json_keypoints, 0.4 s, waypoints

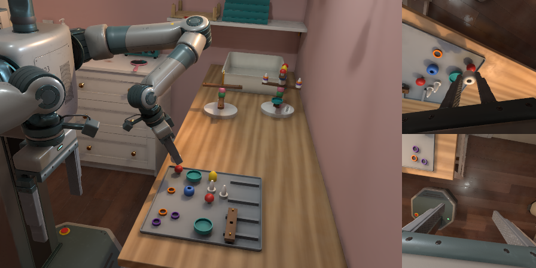R 343 -410 226, 0 0 -100, 0 -100 0, 128. L 478 69 81, 35 24 -91, -56 83 0, 35. Base. Camera 685 -894 698, -11 88 -47, 99 16 5
{"right": {"points": [343.0, -410.5, 346.0, 342.8, -336.4, 226.1, 342.7, -484.4, 225.9]}, "left": {"points": [436.1, 40.8, 190.0, 463.0, 91.8, 81.2, 493.8, 46.4, 81.4]}, "base": [0.0, 0.0, 0.000]}

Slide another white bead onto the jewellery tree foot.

{"right": {"points": [343.1, -410.1, 346.4, 342.9, -336.2, 226.4, 342.9, -484.2, 226.5]}, "left": {"points": [466.1, 174.3, 274.7, 488.1, 224.5, 166.1, 516.1, 196.6, 166.1]}, "base": [-0.1, -0.1, 0.000]}
